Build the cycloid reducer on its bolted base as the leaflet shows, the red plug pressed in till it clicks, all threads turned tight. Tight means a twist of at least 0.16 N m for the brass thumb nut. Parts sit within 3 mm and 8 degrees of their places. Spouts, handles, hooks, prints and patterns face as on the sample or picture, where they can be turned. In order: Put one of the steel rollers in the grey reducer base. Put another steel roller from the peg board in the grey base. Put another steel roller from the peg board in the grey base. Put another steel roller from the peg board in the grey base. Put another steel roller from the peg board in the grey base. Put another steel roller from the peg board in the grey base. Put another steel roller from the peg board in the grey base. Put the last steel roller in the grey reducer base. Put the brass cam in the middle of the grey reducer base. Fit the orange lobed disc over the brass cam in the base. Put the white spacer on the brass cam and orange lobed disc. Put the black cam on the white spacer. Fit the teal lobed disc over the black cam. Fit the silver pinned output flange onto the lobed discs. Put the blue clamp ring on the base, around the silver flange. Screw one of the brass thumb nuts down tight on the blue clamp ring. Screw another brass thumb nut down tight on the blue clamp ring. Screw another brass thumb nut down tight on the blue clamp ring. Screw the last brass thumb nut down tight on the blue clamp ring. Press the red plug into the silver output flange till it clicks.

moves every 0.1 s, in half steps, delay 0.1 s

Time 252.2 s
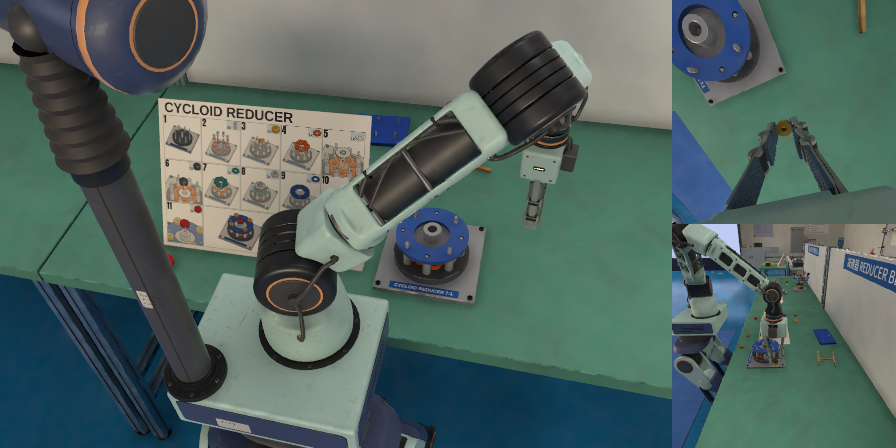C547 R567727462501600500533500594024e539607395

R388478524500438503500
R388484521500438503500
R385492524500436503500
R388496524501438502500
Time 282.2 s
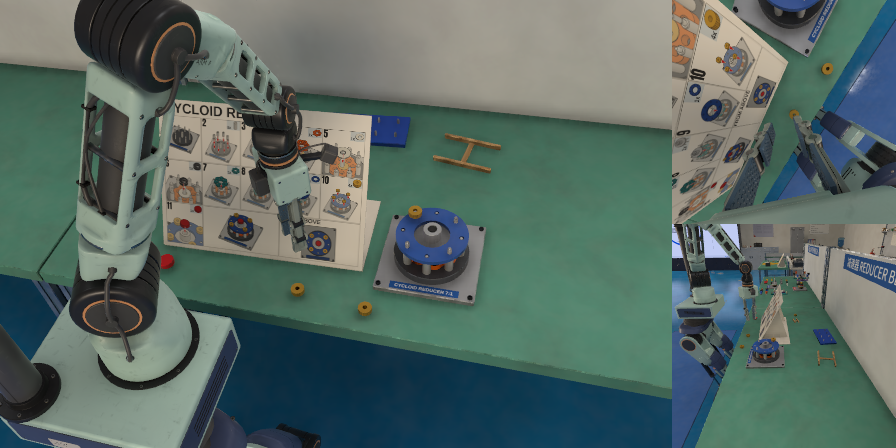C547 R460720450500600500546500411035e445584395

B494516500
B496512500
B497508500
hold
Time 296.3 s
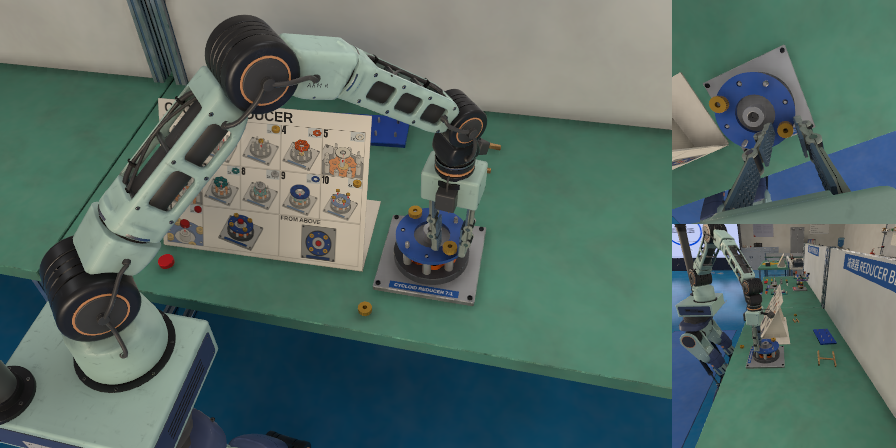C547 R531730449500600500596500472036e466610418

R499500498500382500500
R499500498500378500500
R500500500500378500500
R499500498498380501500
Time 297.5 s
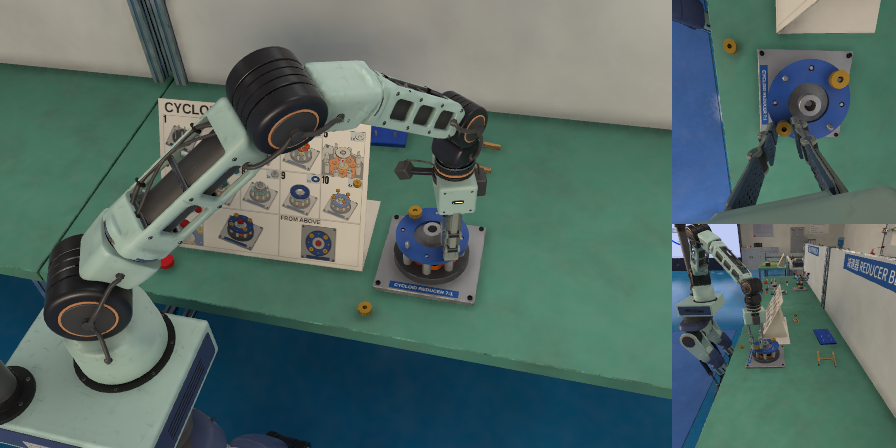C547 R531730449500600500497500600025e474612402

R500500503500502500493
R500500503500500500504
hold
hold
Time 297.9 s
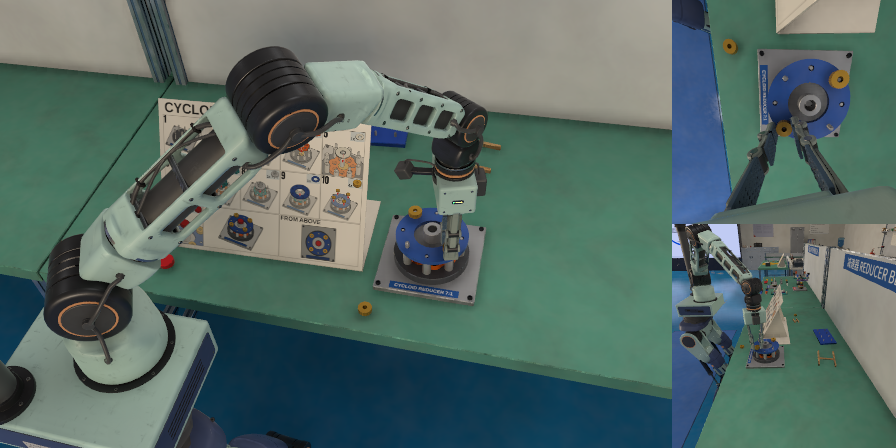C547 R531730449500600500497500600025e474612402

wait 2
R500500503500528500500
R500500503500560500500
R498500504502588499500
R498500504502610499500
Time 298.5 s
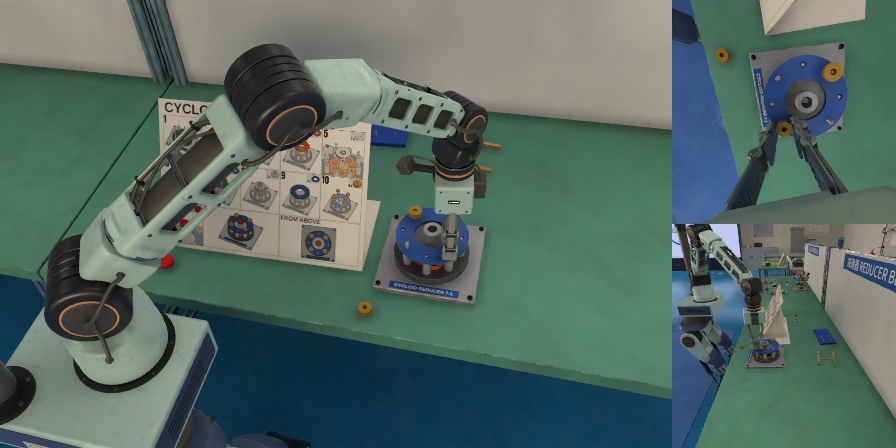C547 R531730449500600500517500598025e473612404

R498500504500622500500
R499500506500622500500
R498500504500622500500
R499500506500624500500
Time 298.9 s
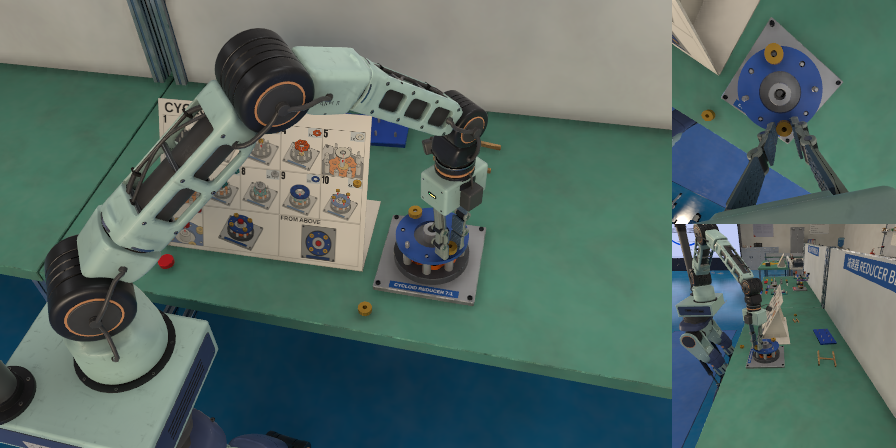C547 R531730449500600500585500553025e470610410

R498500504500622500500
R498500504502620499500
R498500504502620499500
R498500504500624500500
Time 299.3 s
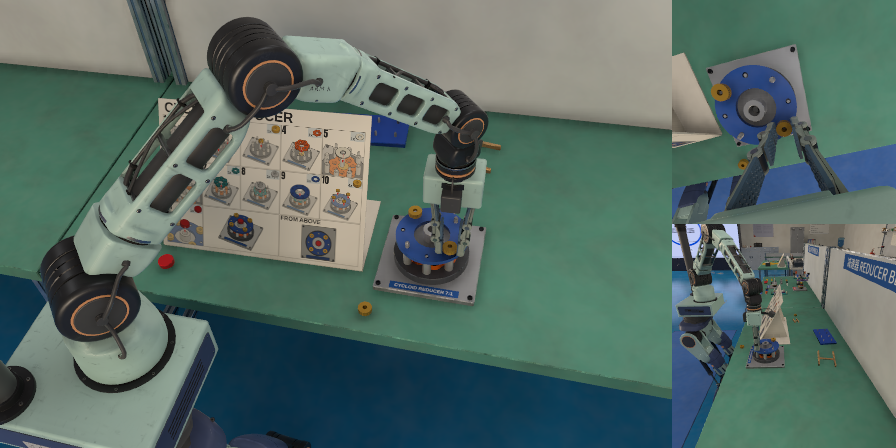C547 R531730449500600500594500467025e466610417

R498500504500622500500
R498500504500624500500
R498500504500622500500
R498500504500622500500
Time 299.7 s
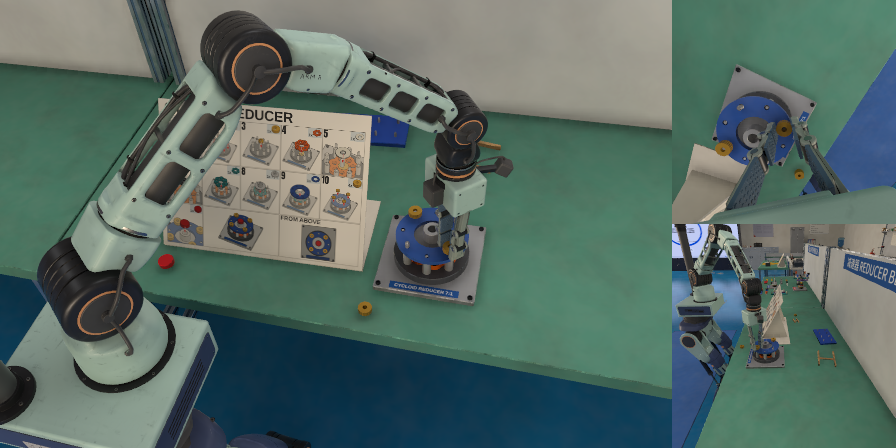C547 R532730448500600500532500405025e463611424

R498500504500622500500
R498500504500624500500
R498500504500622500500e479516540
R498500504500624500500
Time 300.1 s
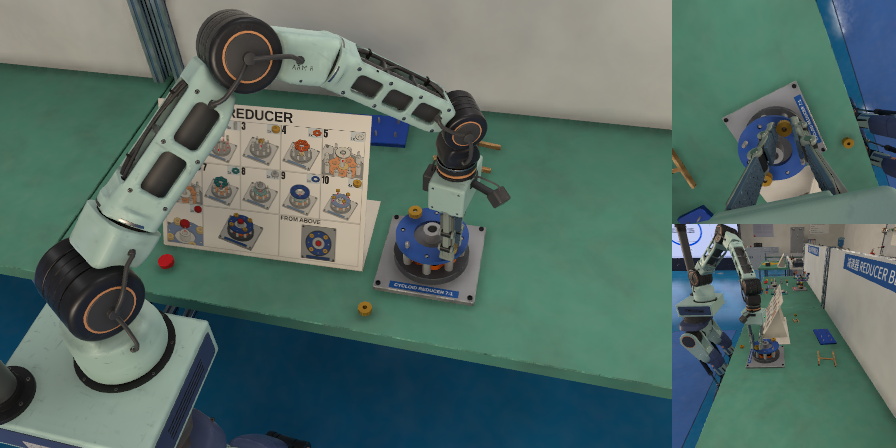C547 R532730448500600500446500416025e460614431

R497500505500620500500
R497500505500622500500
R497500505500622500500
R497500505500622500500
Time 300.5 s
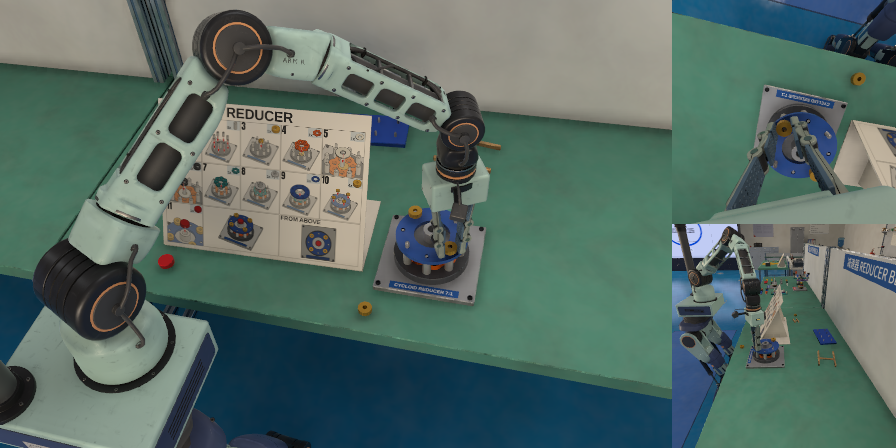C547 R532730448500600500401500490025e456617439

R497500505500622500500
R497500505500620500500
R497500505500622500500
R495500507500618500500
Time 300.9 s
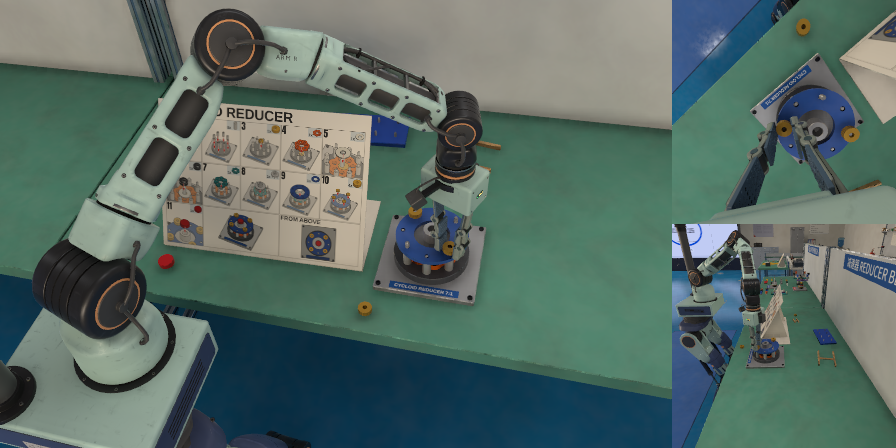C547 R531730448500600500430500572025e453622445

R495500507500596500500
R497500505500566500511
R497500505500534500500
hold
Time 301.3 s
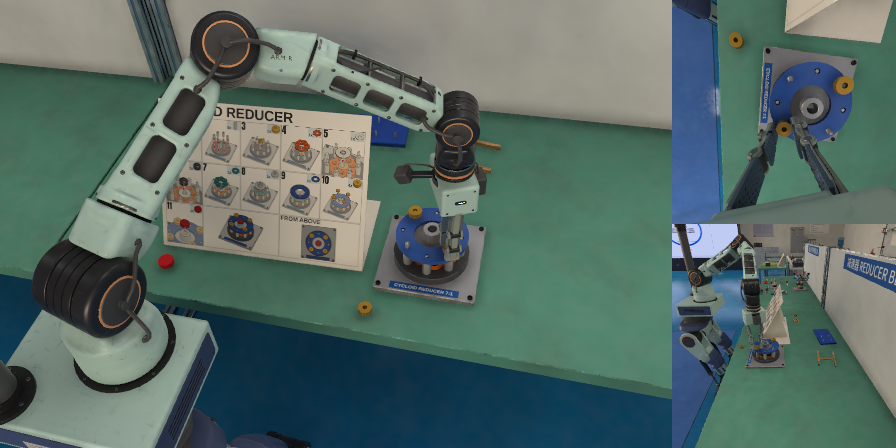C547 R531730448500600500492500600025e451626449

R500500503500504500500
hold
hold
hold
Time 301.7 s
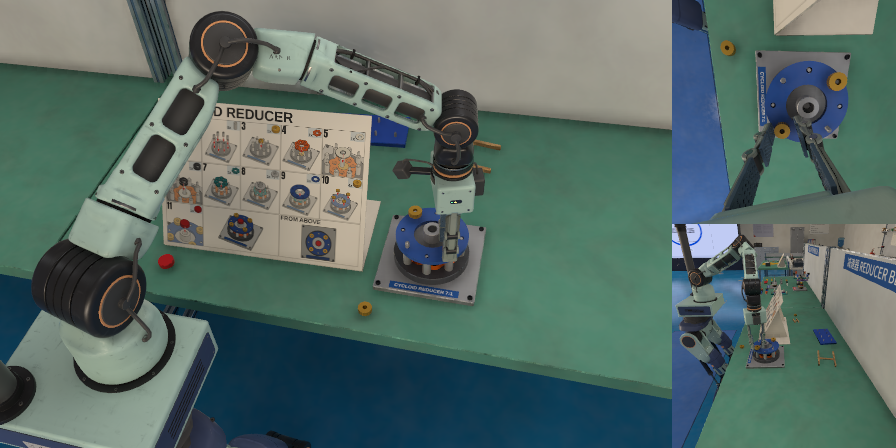C547 R531730449500600500498500600036e450626450

R502500499500474500500
R502500499500444500500
R500500497500416500500e507488487
R500500497500396500500
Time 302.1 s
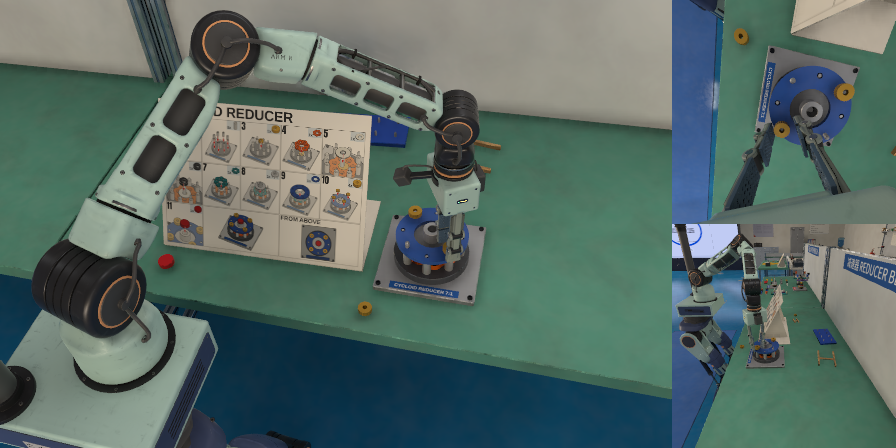C547 R531730449500600500471500596036e451625449

R502500499500388500500
R502498499500388500500
R502498499500388500500
R500500500500384500500
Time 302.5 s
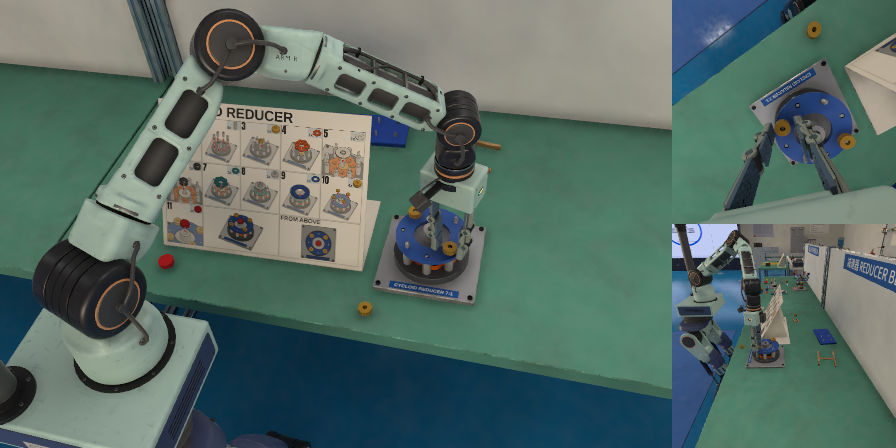C547 R531730449500600500410500543036e453621444

R501500502500384500500
R500500500500384500500
R503500500500388500500
R500500500500388500500
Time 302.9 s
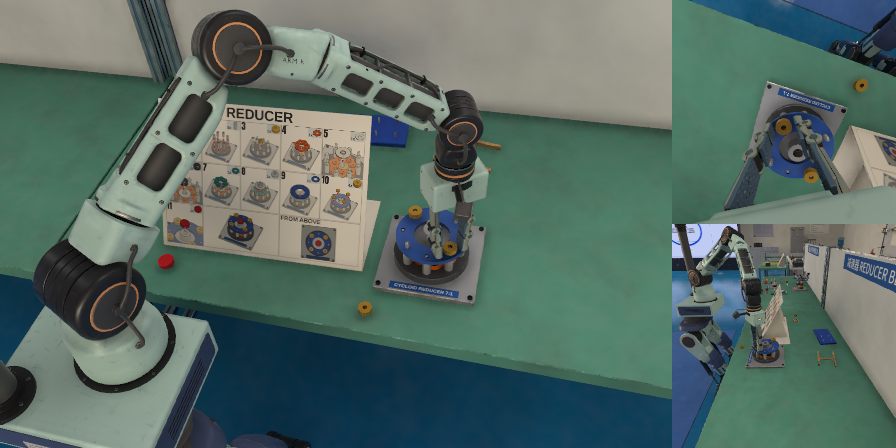C547 R531730449500600500409500460036e456616438

R501500502500388500500
R500500500500388500500
R501498502500386500500
R500500500500388500500
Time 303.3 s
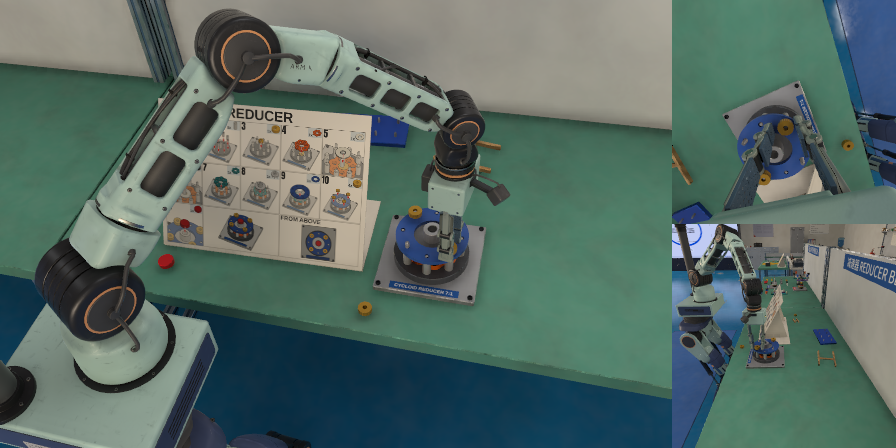C547 R532730449501600500470500404036e460613431

R500500500500388500500
R500500500500388500500
R498500501500388500500
R498500501498384501500
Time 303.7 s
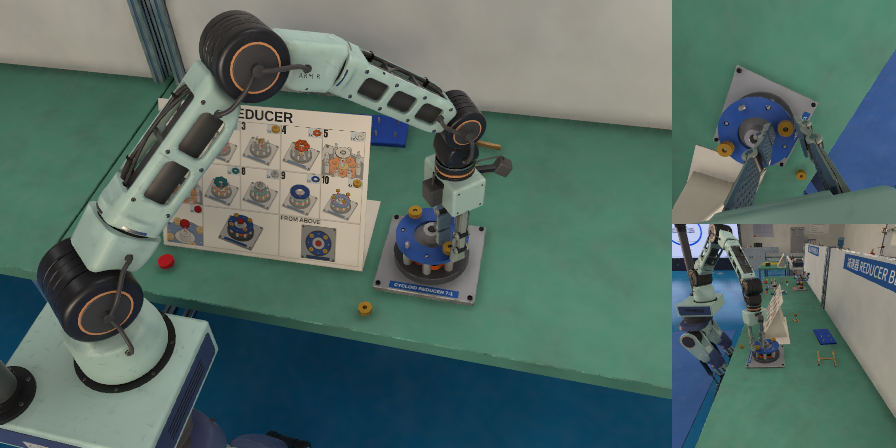C547 R532730449501600500552500415036e463611424

R500500500498388501500
R500500500500386500500
R499500498500386500500
R497500500500386500500
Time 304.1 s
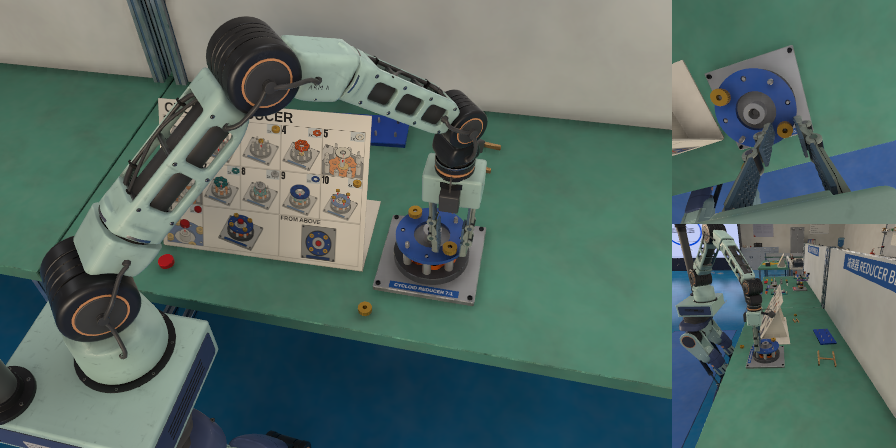C547 R531730449500600500598500482036e466611417

R498500501500386500500
R499500498500388500500
R499500498500388500500
R499500498498388501500
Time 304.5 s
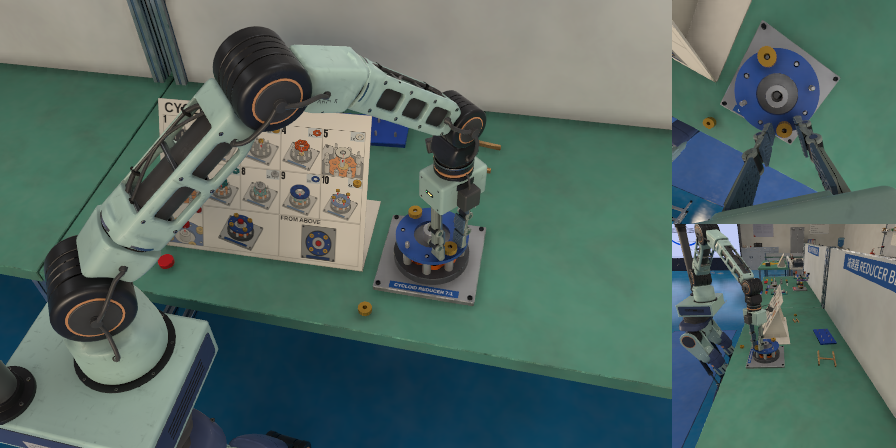C547 R531730449500600500578500563036e469610410

R500500497498388501500
R502500499500388500500
R502500499501386502500
R499502498501392502500
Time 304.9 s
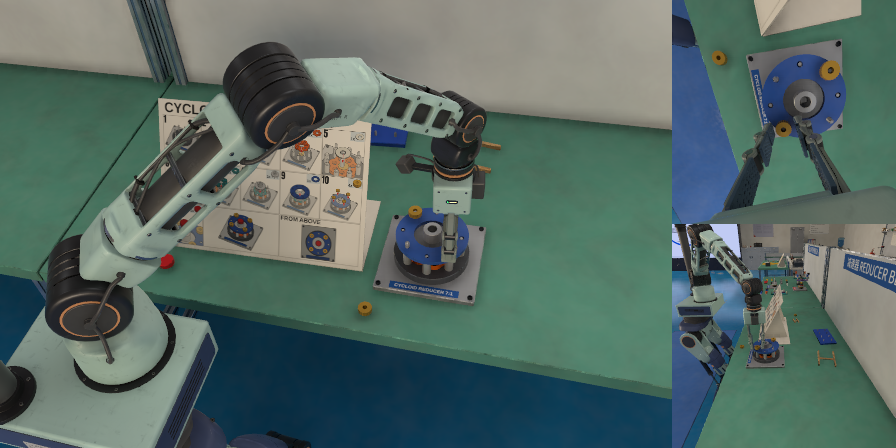C547 R531730449500600500504500600036e473612404

R502500499500414500500
R500500500500440500480
R500500500500470500500
R500502500500490500500
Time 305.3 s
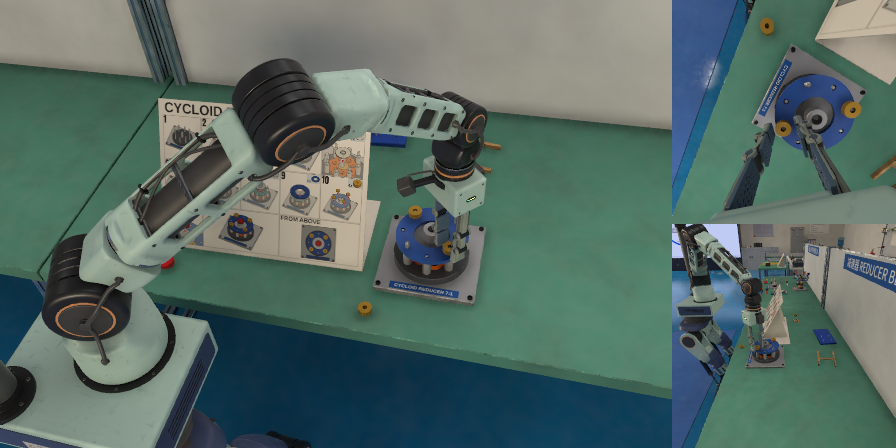C547 R531730449500600500449500586036e476614398

R500500500
hold
hold
hold
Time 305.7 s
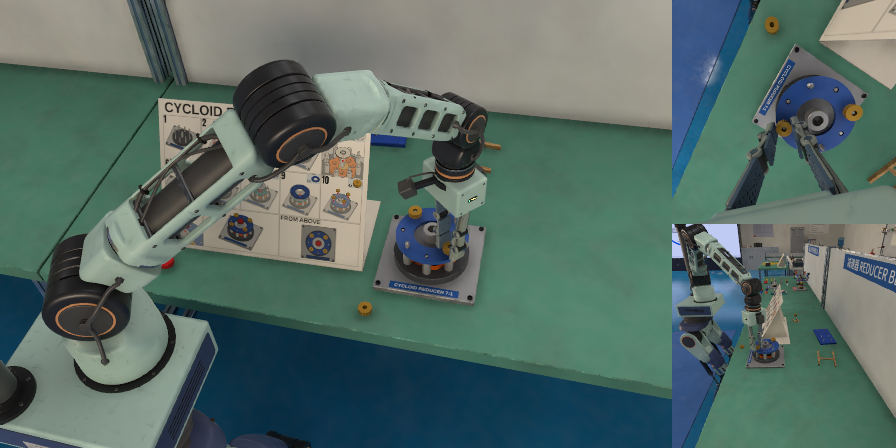C547 R531730449500600500448500585026e476614398

hold
hold
hold
R498500501500528500500
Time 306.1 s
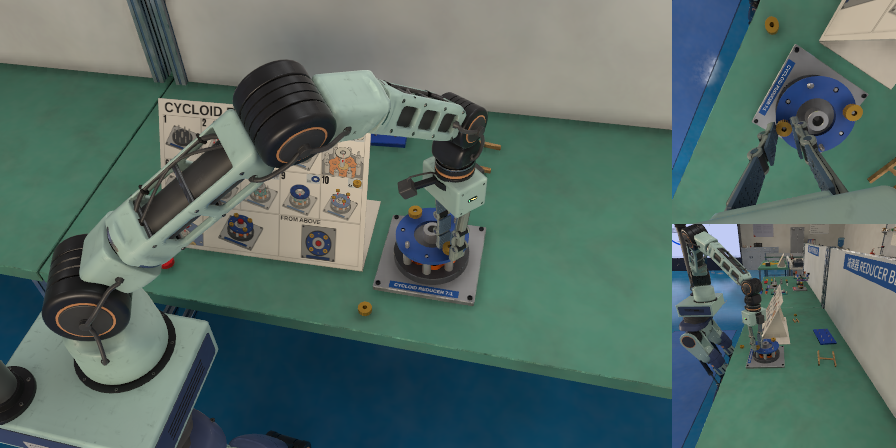C547 R531730449500600500448500585025e476614398

R498500501500558500500
R497500503500588500500
R498500504500610500500
R498500504500618500500
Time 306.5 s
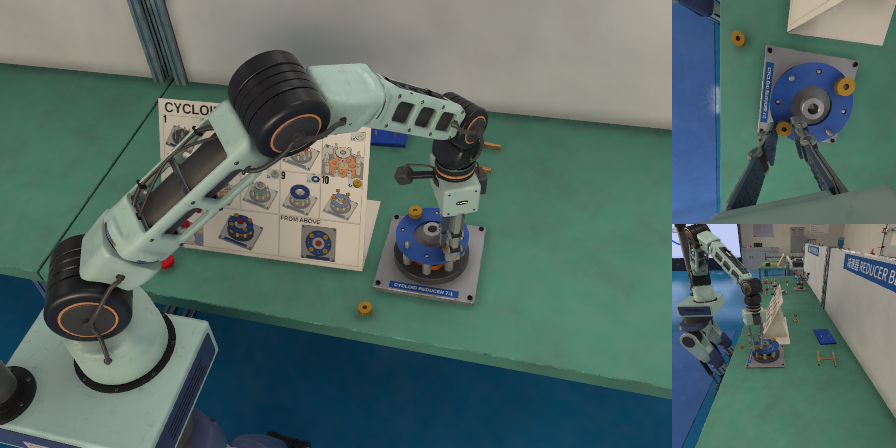C547 R531730449500600500494500600025e474613401

R498500504502622499500
R498500504502618499500
R498500504500622500500
R499500506500620500500
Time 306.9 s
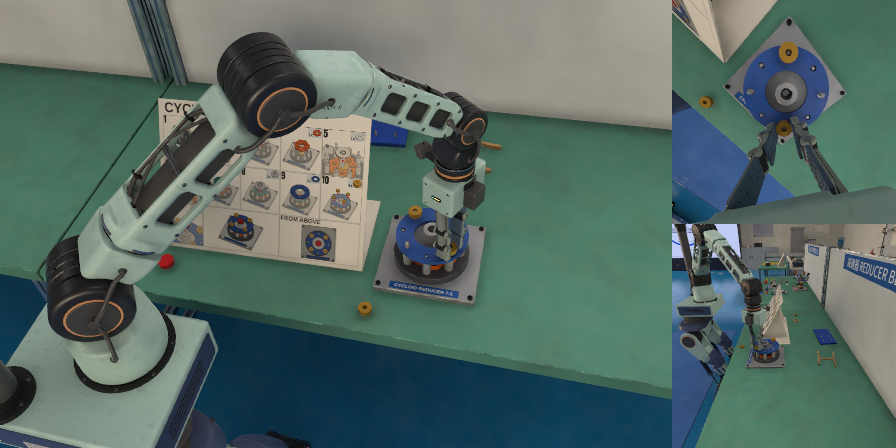C547 R531731449500600500574500567025e471611408

R499500506500620500500
R499500506500622500500
R499500506502620499500
R499500506502620499500
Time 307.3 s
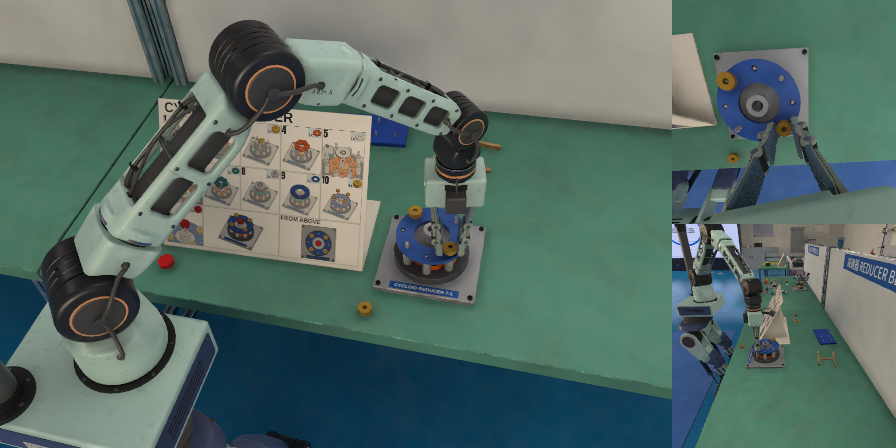C547 R531731449500600500599500484025e467611415

R499500506500620500500
R499500506500620500500
R499500506500622500500
R499500506502622499500
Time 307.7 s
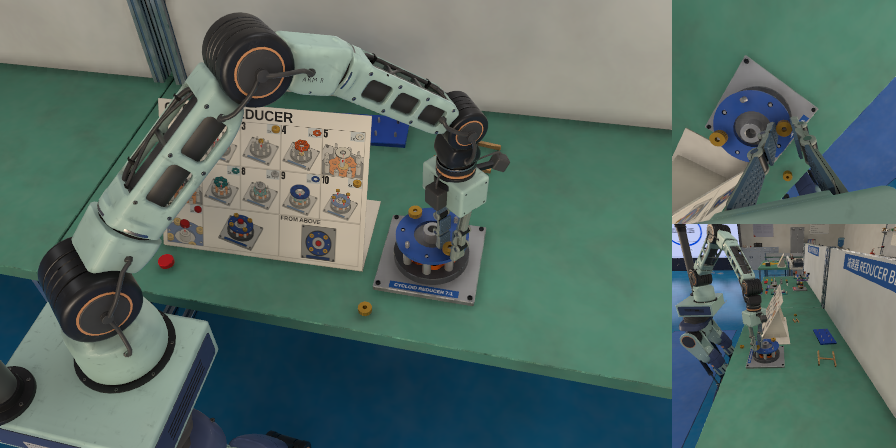C547 R532731448500600500549500413025e464611422

R499500506502622499500
R498500504500620500500
R498500504500620500500
R498500504500622500500
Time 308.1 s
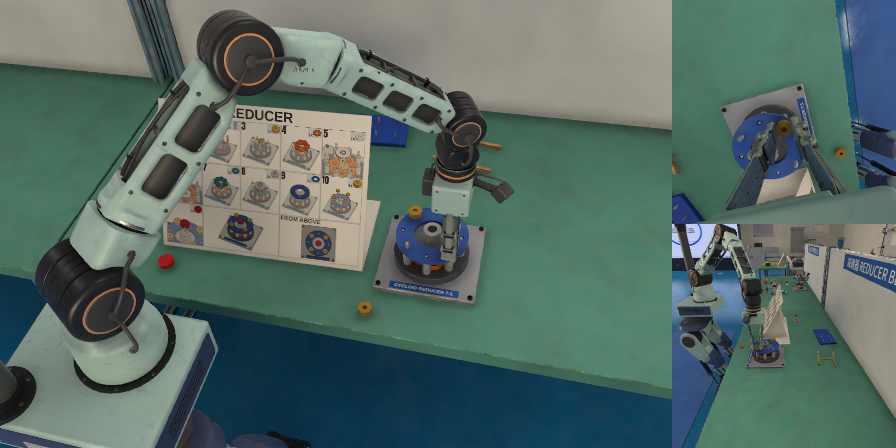C547 R532731448500600500462500408025e461613429

R498500504500620500500
R498500504500620500500
R498500504500622500500
R497500505500622500500
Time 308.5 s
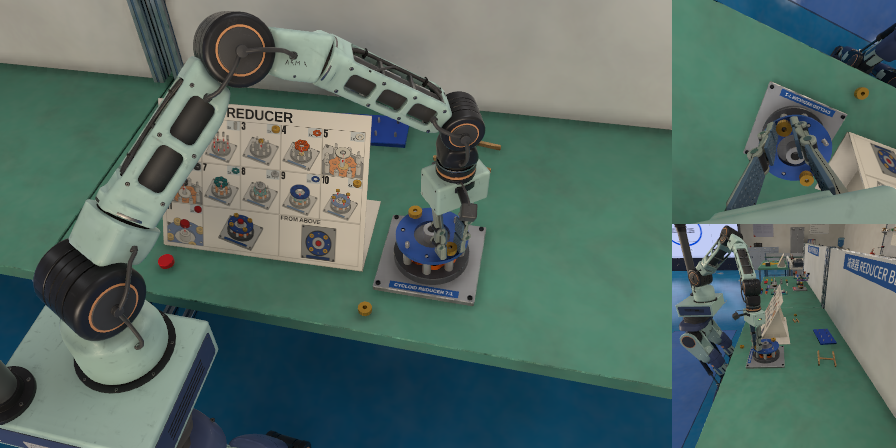C547 R532731448500600500404500473025e457616436

R497500505500614500500
R497500505500588500500
R497500505500560500500
R497500505500546500500
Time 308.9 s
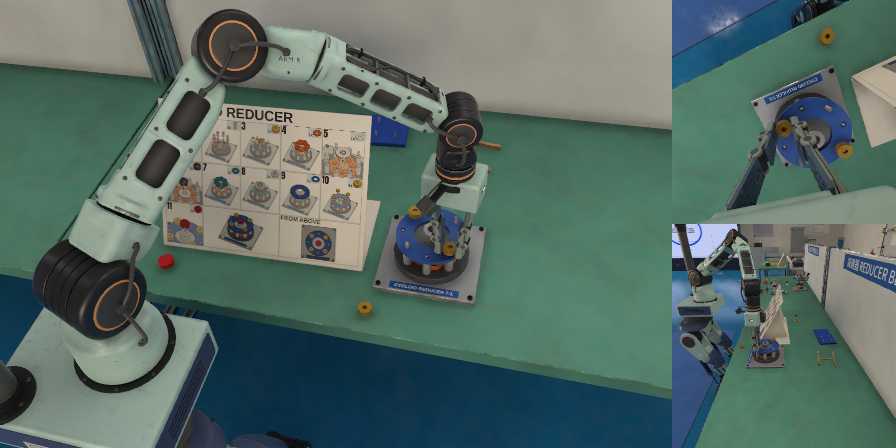C547 R531731448500600500410500544025e454619442

R497500505500544500500
R497500505500544500500
R497500505500544500500
R497500505500542500500
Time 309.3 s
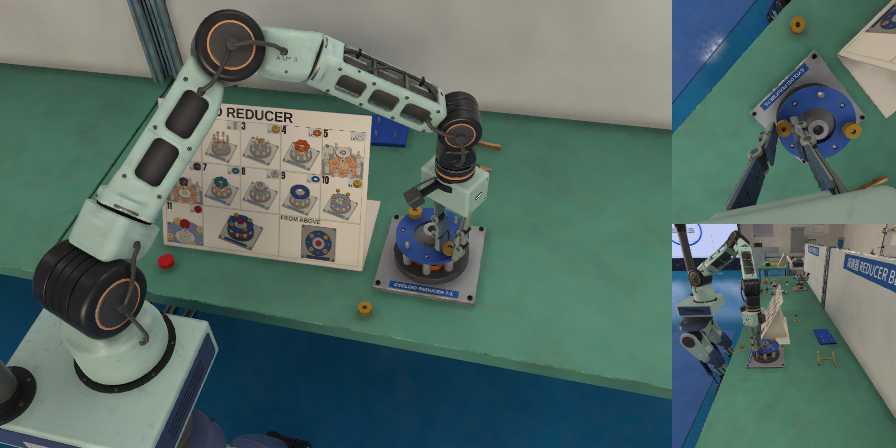C547 R531731448500600500430500571025e453621444

R497500505500540500500
R497500505500526500500
hold
R495498504501502502500
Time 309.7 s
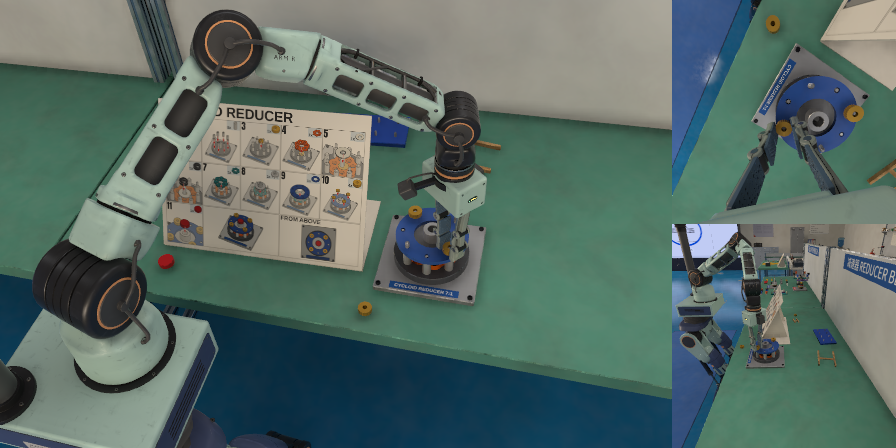C547 R532731448501600499448501585024e452623447

hold
R495498504501502502500
R495498504501516502500
R495498504501532502500
R497498505501540502500
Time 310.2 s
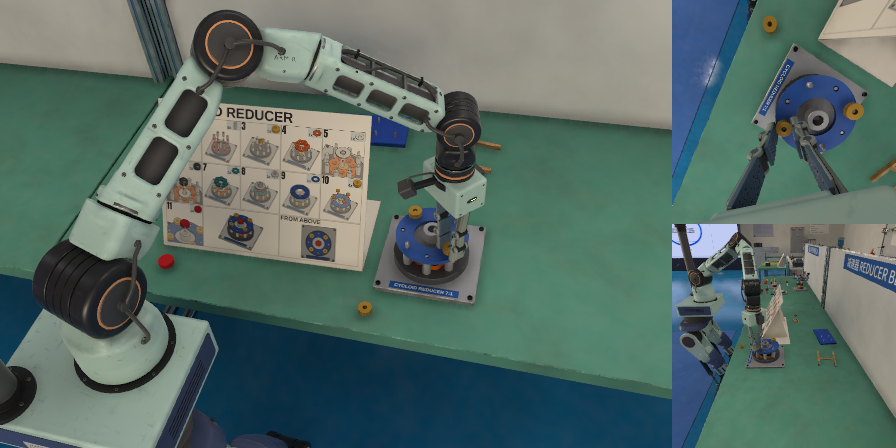C547 R532731448500600500452501588024e452623447

R497498505500538500500
R497498505500524500500
hold
hold
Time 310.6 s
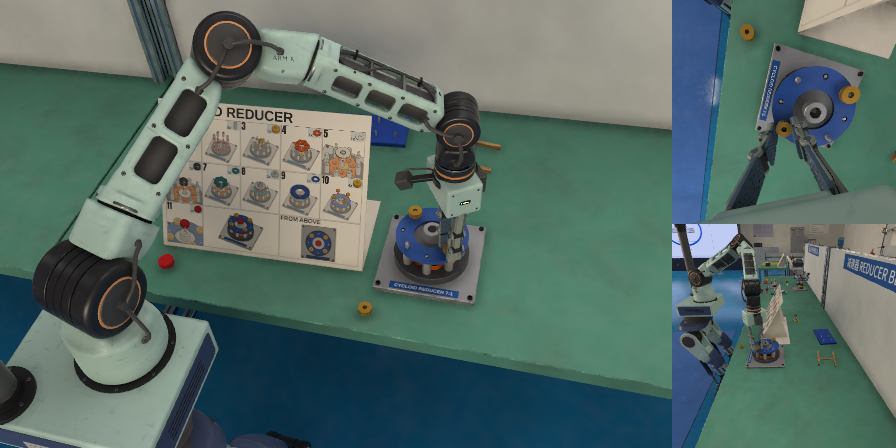C547 R531731448500600499474501597024e452625448

R500500500500500500500
R500500500500500500490
hold
hold
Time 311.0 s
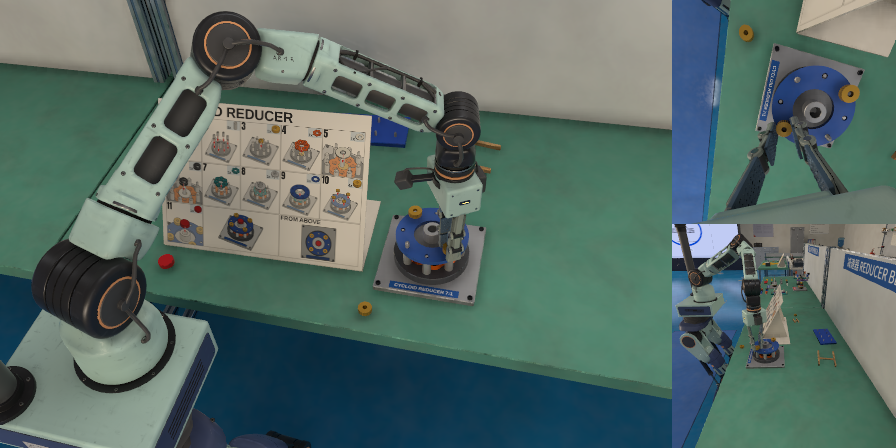C547 R531731448500600499475501597024e452625448

R498500501500500500511
hold
hold
hold
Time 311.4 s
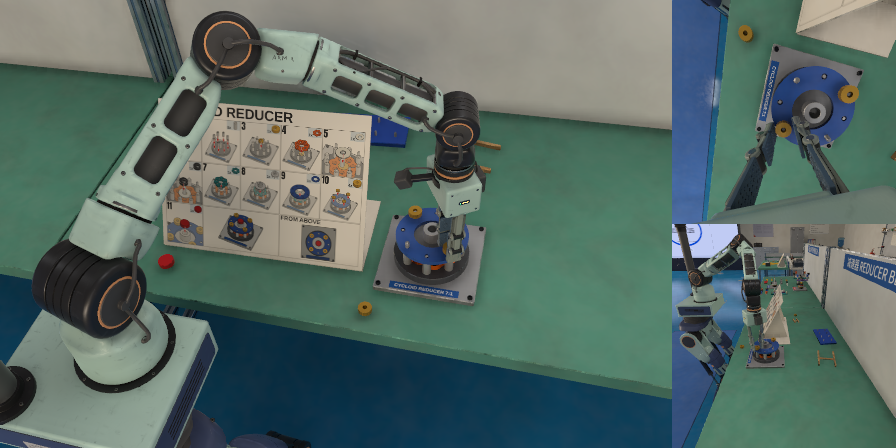C547 R531731448500600499474501597035e451625448

R502498499
R498478501501502502500
R496454508501500502500
R491442533501486502500
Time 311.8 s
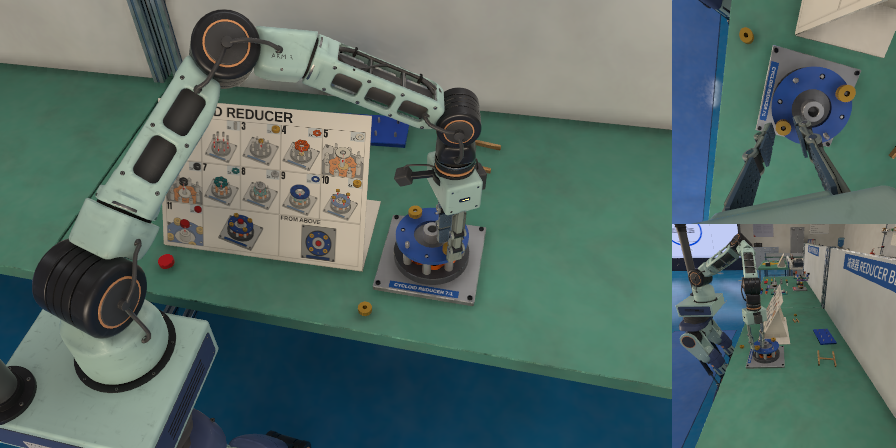C547 R531728449500600500475500597035e451624448

R484446562501470502500
R476456591500456503500
R472468608498448504500
R468474616498442504500
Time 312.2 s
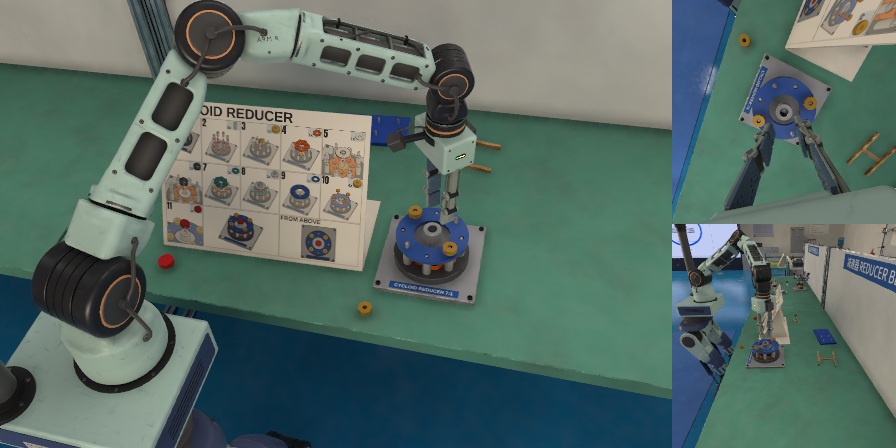C547 R527717464498600500452499588035e447620448

R465474616500440503500
R460474612500440503500
R452476609500438503500
R440484603500436503500
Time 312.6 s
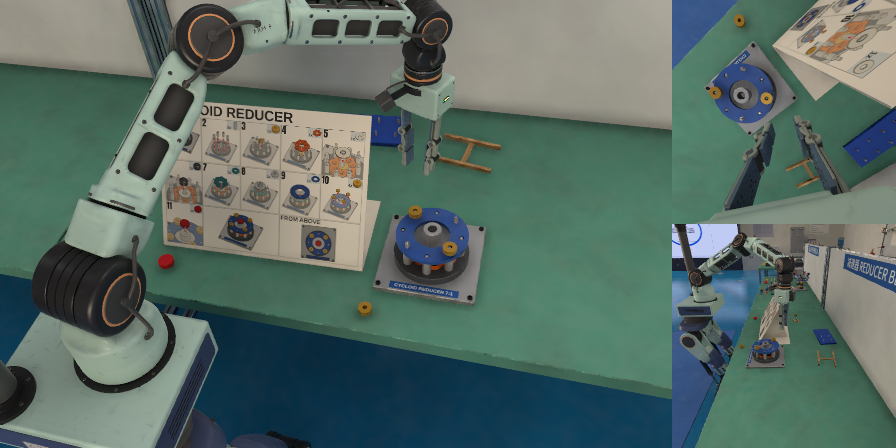C547 R519711488497600497419499558035e445623452

R426492596500432503503
R412502579500432500500
R399512569502432499500
R393520559503436500500
